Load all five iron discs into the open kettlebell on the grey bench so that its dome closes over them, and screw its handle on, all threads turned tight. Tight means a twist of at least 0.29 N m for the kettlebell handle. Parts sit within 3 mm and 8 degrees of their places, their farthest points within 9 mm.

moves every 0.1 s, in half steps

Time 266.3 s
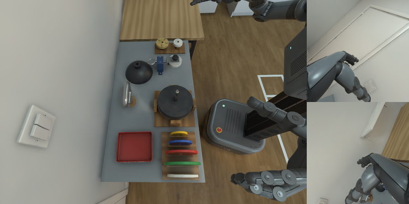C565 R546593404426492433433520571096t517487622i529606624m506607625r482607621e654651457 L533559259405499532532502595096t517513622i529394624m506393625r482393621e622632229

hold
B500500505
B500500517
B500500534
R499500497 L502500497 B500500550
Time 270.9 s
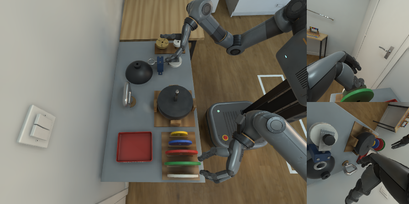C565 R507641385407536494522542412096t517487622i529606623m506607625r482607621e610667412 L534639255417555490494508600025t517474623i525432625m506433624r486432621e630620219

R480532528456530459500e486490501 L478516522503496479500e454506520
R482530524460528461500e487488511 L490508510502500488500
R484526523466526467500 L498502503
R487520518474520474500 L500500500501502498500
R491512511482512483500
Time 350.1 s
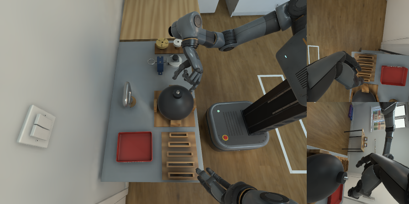C565 R524635332448569449567495425047t517503624i528590625m506543581r487540570e591652405 L531636246446557562462418543020t517471624i525435625m506435624r486435621e636577221

Rt500485498i502516498m500549543r497544552
Rt500488498m500558528r495561540
Rm500535511r496550516
Rm500519500r497529501
Rm500508499r499513498
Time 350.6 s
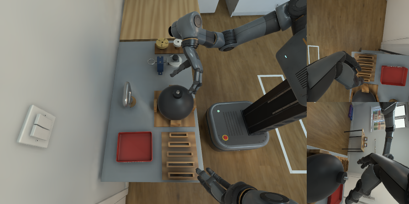C565 R524635332448569449567495425096t516487622i529606623m506601626r483600622e591652405 L531636246446557562462418543020t517471624i525435625m506435624r486435621e636577221

hold
Re495486529
R501500498e489470560
Re488458574
Re488450569
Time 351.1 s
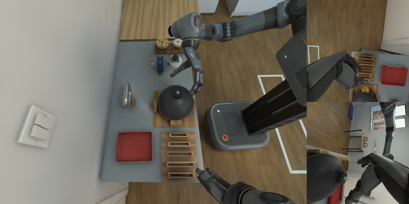C565 R524635332447569450566496425096t516487622i529606623m506607625r482607621e589647415 L531636246446557562462418543020t517471624i525435625m506435624r486435621e636578221

R503500499498498499500e491446564
Re492442560
R501502498e493438553
Re495436545
R502502501e496434539
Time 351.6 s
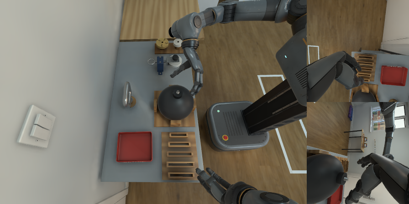C565 R524635332448568449566495425096t516487622i529606623m506607625r482607621e586630431 L531636246446557562462418543020t517471624i525435625m506435624r486435621e636577221

R502502501501500498500e496432532
R503500499e495432525
Re499432522
Re498436515
R502502501e499436511
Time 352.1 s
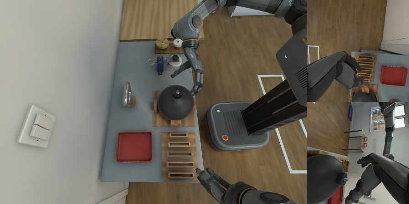C565 R524635332448569450566495425096t516487622i529606623m506607625r482607621e586612438 L531636246446557562462418543020t517471624i525435625m506435624r486435621e636578221

R502502501498498499500e500436509
Re502438504 Le500500500
R500500500500500500500e503442502
Re502446497
Re502442492
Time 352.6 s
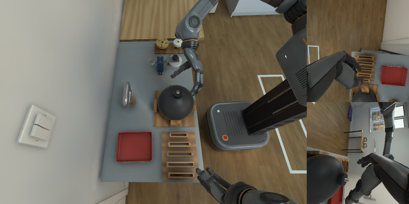C565 R524635332448569449566495425096t516487622i529606623m506607625r482607621e586595439 L531636246446557562462418543020t517471624i525435625m506435624r486435621e636577221

R502500501t500509502i500497501m500497500r500497500e504450493
R500498504493504501500t500515502i499491501m500491500r501491500e509484508
R496494507485510503500t500517501i499489501m500488500r501488500
R493488512472518505500t500512500i499489500m500488500r501488500
R493480517462524506500t500510500i499488500m500488500r501488500
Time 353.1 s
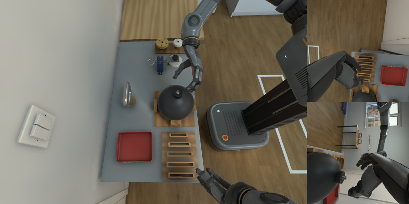C565 R522632334442559445559484421072t517505624i528593625m506594625r483593621e590594442 L531636246446557562462418543020t517471624i525435625m506435624r486435621e636578221

R491476520455528507500i499488500m500488500r501488500
R486472520449530508500t500508500i499488500m500488500r501488500
R484472521447532509500i500495500m500495500r500495500
R484472521447532509500i500495500m500495500r500495500
R482470524444530510500t500499500i500499500m500499500
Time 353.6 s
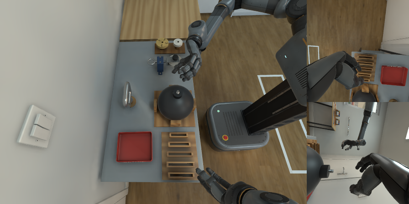C565 R518625339423529442539450423050t517514624i527580625m506581625r484580621e601625451 L531636246446557562462418543020t517471624i525435625m506435624r486435621e636578221

R477468528439530509500t501509499i499493499m500496499
R473470531439532507500t500501500i500499500m500498500
R470470533437530506500t501511499i500494500m500496500
R465472533435528505500t500497500i500502500m500499500
R459474532436526503500
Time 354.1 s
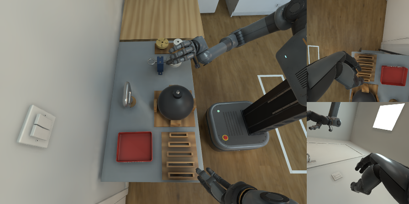C565 R510616346410496456526414455041t517519623i526576624m506578624r485579621e617667425 L531636246446558562462418543020t517471624i525435625m506435624r486435621e636578221

R446478534437522497500i500503500m500501500
R432484535440516492500
R419496530452510480500
R408510524464504466500
R407526514479498451500
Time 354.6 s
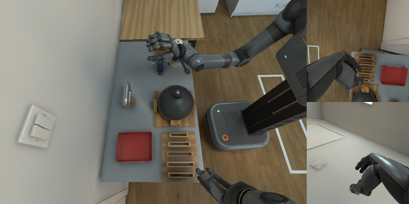C565 R489615354405499467503400493047t517515623i526578625m506578624r485579621e615672394 L531636246446558562462418543020t517471624i525435625m506435624r486435621e636578221

R410540504493492443500
R421550494503492437500
R429558487507494435500e451464481
R440564480504496433500e448460494
R448566478502500432500e445456499
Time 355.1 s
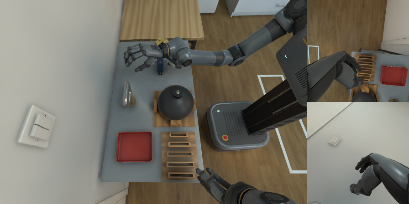C565 R470632350423552463447416489047t517515623i526578625m506578624r485579621e602663389 L531636246446557562462418543020t517471624i525435625m506435624r486435621e636577221

R456568473499504433500e444452501
R461570471496510434500e441444506
R466564474495512440500e443438507
R473556478496512447500e449436501
R482544483496510459500e461446496
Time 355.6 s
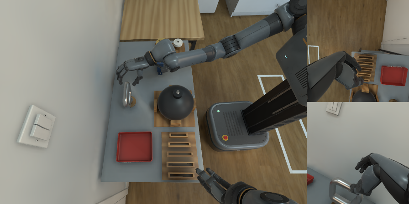C565 R463650344459585466410456498047t517515623i526578625m506578624r485579621e587647389 L531636246446557562462418543020t517471624i525435625m506435624r486435621e636577221

R488528489497506473500e474460497
R494512494498504487500
R497502501
hold
R502500501
hold
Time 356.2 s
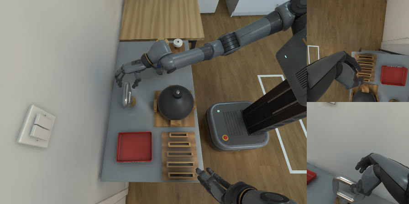C565 R462653343466588466407464501047t517515623i526578625m506578624r485579621e584642388 L531636246446557562462418543020t517471624i525435625m506435624r486435621e636577221

hold
R498504499
R497510498e497496505
R494518494e494492510
R491528495e492490509
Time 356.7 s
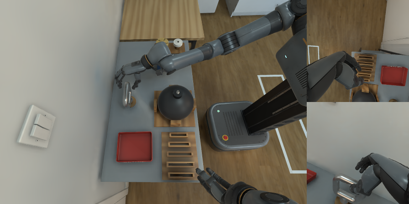C565 R461655342466588466407464501047t517515623i526578625m506578624r485579621e583641390 L531636246446557562462418543020t517471624i525435625m506435624r486435621e636577221

R489534491e493488505
R487534490500498500500
R488532489
R491530488
R492520491
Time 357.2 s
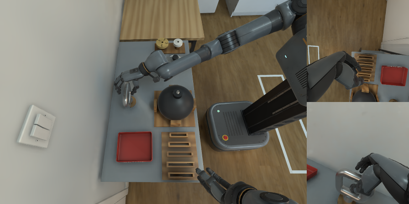C565 R458664340466588466407464500047t517515623i526578625m506578624r485579621e581638387 L531636246446557562462418543020t517471624i525435625m506435624r486435621e636577221

R494514494
hold
R500502500
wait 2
Rt500501500i500499500m500499500r500499500
Rt500505500i500495500m500495500r500495500
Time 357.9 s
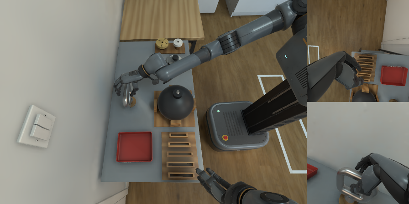C565 R457666339466588466407464500047t517515623i526578625m506578624r485579621e581637385 L531636246446557562462418543020t517471624i525435625m506435624r486435621e636577221

hold
Rt500505500i500495500m500495500r500495500
Rt500504500i500495500m500495500r500495500
Ri500496500m500496500r500495500
Rt500503500i500496500m500496500r500495500
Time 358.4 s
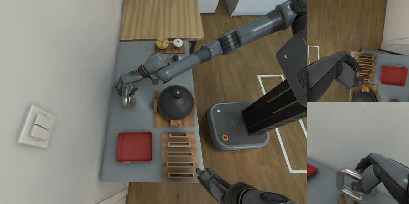C565 R457666339466588466407464500032t517522623i526570625m506570624r485570621e581637385 L531636246446557562462418543020t517471624i525435625m506435624r486435621e636577221

Rt500503500i500496500m500496500r500495500
Rt500503500i500496500m500496500r500495500
Rt500504500i500496500m500496500r500495500
Ri500496500m500496500r500495500
Rt499504500i500496500m500496500r500495500
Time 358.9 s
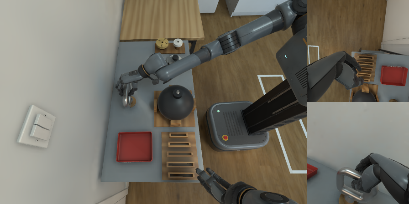C565 R457666339466588466407464500022t517526623i525565625m506564624r486563621e581637385 L531636246446557562462418543020t517471624i525435625m506435624r486435621e636577221

Rt499504500i500495500m500495500r500494500
Rt500501500i500501500m500495500r500494500
Rt500499500i500501500m500495500r501494500
Rm500495500r501494500
Rt501511498i499492498m500498499r500499500
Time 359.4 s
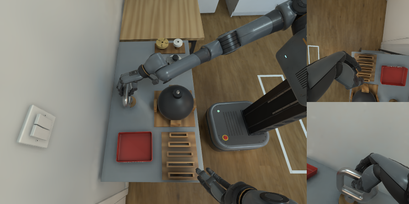C565 R457666339466588466407464500019t517526624i525565625m506558625r487554622e581637385 L531636246446557562462418543020t517471624i525435625m506435624r486435621e636577221

Rt502522494i499487496m500496497
Rt502519495
R500494500t502520493i499487496m500495497
R500488500t503523492i499485495m500494497
R500478500t504525491i499484495m500493497
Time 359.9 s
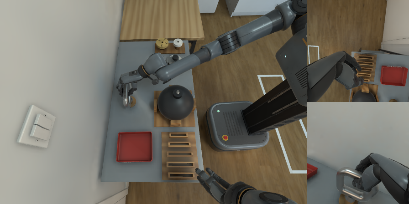C565 R457666339467588466407465500013t516531623i525562624m506559624r487556621e581637385 L531636246446558562462418543020t517471624i525435625m506435624r486435621e636577221

R502464501t505528488i499482493m500492496r500498499
R505446498t506532486i498481492m500491495
R512430500500496500500t506533485i498479491m500490495r500497498
R524422498500486500500e494498538
R537420496500478500500i498478491m500490496r500494498e497502549
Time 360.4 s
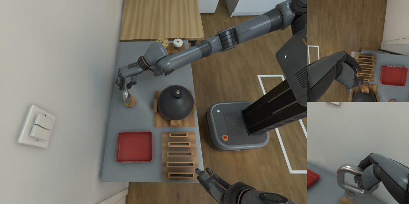C565 R460651338469588464407464494000t517542619i524556622m506551620r487554620e580636390 L531636245446557562462418543020t517471624i525435625m506435624r486435621e636577221

R552426493500470500500t504521491m500497499r500494497e501506551
R565428491500462500500r500494497
R573430489500456500500t504522490i499483493m500497499r500496498
R574430487500456500500r500498500
R573430489500456500500
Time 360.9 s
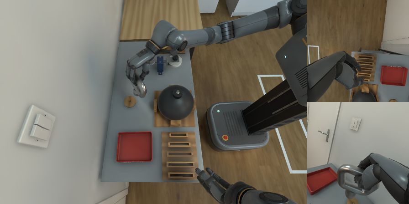C565 R478634335483588455415464461000t516541620i524555622m506550621r487551619e581637403 L531636246446557562462418543020t517471624i525435625m506435624r486435621e636577221

R573430489500454500500
R574430487500454500500t505523489m500497499r500496498
R574432487499456497500
R574440487499458497500
R574450487500460500500
